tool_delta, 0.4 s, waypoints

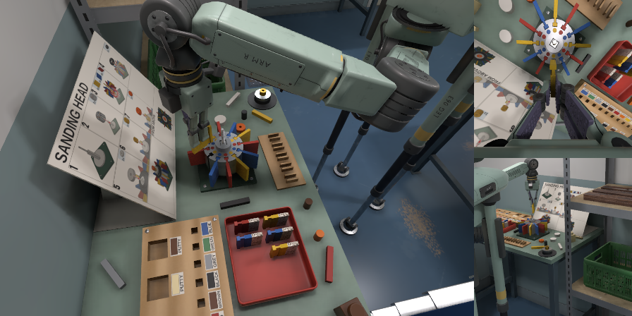R -88 412 377, 1 100 1, 70 0 -72, 7. Base. Camera 1392, 0 79 61, 100 0 0

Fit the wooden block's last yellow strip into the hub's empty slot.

R497500536500499505493 B500500500
